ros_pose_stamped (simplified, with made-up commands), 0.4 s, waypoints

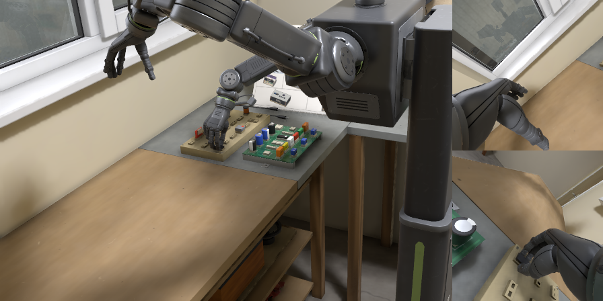R 561 -131 43, 12 1 -99, 0 100 1, 13, tips 12 26 105, 20 53 106, 5 51 106, -8 33 55, -18 33 50. L 502 267 416, 0 0 -100, -100 0 0, 81, tips 13 10 103, 18 -89 104, 3 -90 105, -11 -90 102, -24 -88 86. Base. Camera -308 1170 796, 49 -75 -44, -86 -51 -9
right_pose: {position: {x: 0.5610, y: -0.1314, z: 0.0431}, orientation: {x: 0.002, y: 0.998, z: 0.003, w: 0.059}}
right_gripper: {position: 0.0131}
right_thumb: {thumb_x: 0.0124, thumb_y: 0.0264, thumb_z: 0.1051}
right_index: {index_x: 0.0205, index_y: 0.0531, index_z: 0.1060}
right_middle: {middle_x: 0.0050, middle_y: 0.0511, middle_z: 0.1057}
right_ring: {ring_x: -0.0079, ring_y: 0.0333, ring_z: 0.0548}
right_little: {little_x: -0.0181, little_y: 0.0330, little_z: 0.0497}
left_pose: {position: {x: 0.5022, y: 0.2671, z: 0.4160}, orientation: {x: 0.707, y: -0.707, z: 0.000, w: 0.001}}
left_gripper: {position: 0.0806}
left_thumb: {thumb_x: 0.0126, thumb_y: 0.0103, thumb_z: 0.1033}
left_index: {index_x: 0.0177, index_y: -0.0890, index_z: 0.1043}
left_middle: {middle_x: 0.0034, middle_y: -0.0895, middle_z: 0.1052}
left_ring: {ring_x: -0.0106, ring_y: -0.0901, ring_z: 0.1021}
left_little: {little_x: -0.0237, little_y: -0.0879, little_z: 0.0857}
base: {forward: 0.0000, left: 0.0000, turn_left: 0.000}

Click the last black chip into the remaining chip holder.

right_pose: {position: {x: 0.5608, y: -0.1313, z: 0.0493}, orientation: {x: 0.008, y: 0.998, z: 0.003, w: 0.059}}
right_gripper: {position: 0.0000}
right_thumb: {thumb_x: 0.0134, thumb_y: 0.0344, thumb_z: 0.1021}
right_index: {index_x: 0.0195, index_y: 0.0461, index_z: 0.1040}
right_middle: {middle_x: 0.0050, middle_y: 0.0491, middle_z: 0.1037}
right_ring: {ring_x: -0.0079, ring_y: 0.0335, ring_z: 0.0516}
right_little: {little_x: -0.0178, little_y: 0.0331, little_z: 0.0486}
left_pose: {position: {x: 0.5032, y: 0.2668, z: 0.4156}, orientation: {x: 0.707, y: -0.707, z: 0.000, w: 0.001}}
base: {forward: -0.0004, left: -0.0005, turn_left: 0.000}
